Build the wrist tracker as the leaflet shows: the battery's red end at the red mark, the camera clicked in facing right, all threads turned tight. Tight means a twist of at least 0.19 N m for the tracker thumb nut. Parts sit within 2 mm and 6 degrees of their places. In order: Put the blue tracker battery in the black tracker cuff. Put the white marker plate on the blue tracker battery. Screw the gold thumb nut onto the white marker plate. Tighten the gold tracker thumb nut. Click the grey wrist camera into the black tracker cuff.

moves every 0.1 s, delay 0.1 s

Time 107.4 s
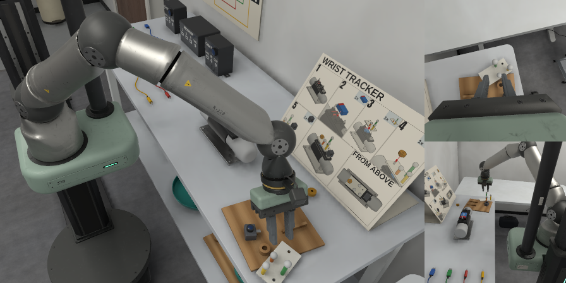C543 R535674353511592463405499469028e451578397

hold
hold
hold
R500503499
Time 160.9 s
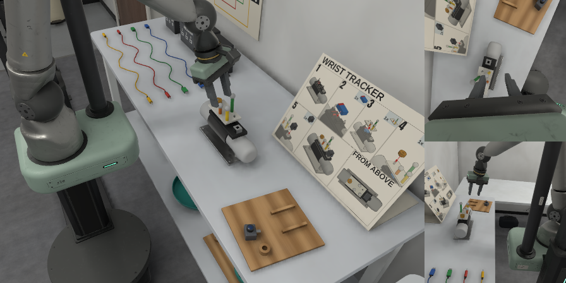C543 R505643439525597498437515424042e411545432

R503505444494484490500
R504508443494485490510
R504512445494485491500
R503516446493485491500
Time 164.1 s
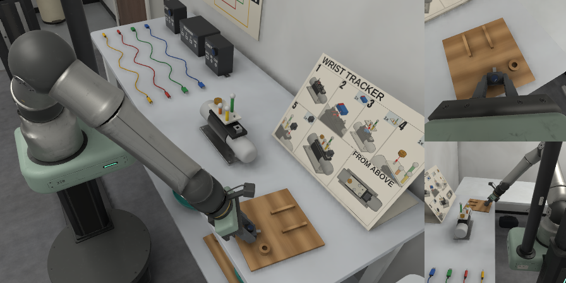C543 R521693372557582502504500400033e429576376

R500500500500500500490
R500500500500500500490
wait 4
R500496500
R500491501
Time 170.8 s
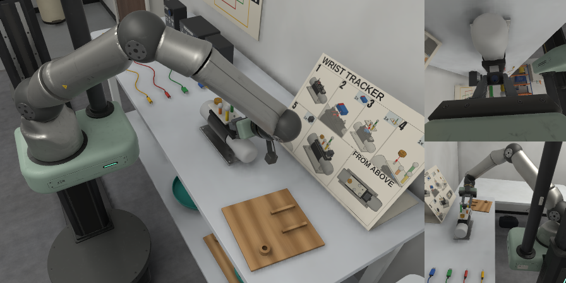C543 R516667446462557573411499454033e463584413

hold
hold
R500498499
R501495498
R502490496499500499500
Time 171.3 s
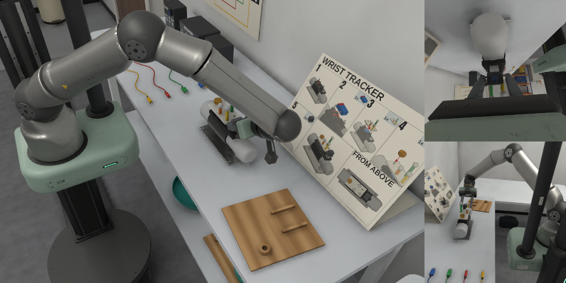C543 R516666446462557573411499454046e463584413

R502485493498500498500
R499481491496501496500
R493477491491502492500
R485474493486503486500
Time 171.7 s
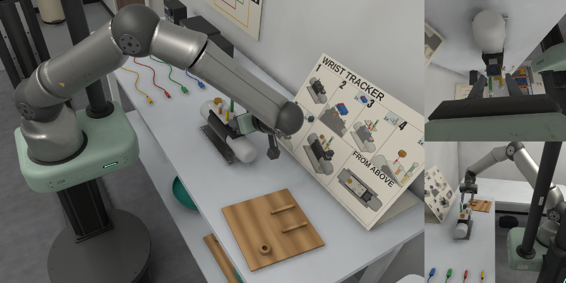C543 R516659442466563570411501455046e457575415

R476474495482504481500
R471477495480504479500
R470479496482504482500
R474483498486503486500
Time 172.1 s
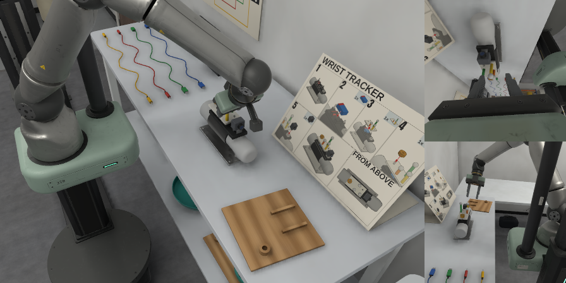C543 R507649440487583554410513458046e437557422

R482488499491502491500
R489493500495501496500
R496497500
R499499500
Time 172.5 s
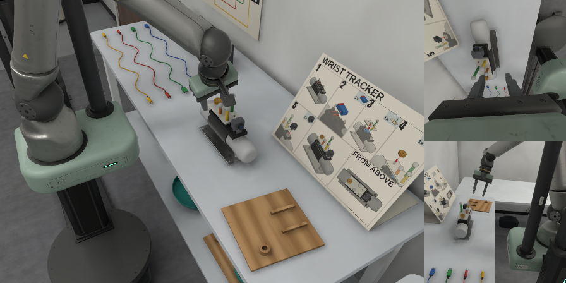C543 R498644440503591541411521459046e418547429

hold
hold
hold
hold
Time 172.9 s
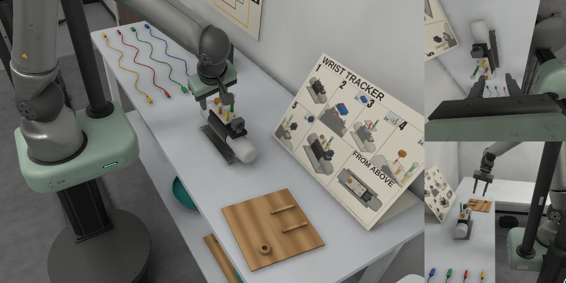C543 R498644440502591541411521459046e419547429

hold
hold
hold
hold
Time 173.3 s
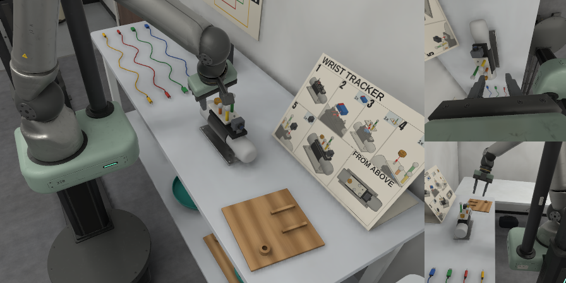C543 R498644440502591541411520459046e419547429

hold
hold
hold
hold
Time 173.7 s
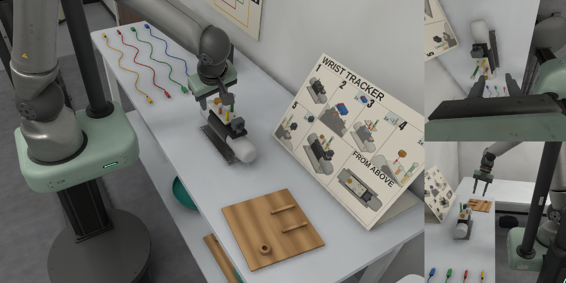C543 R498644440502591541411520459046e419547429

done
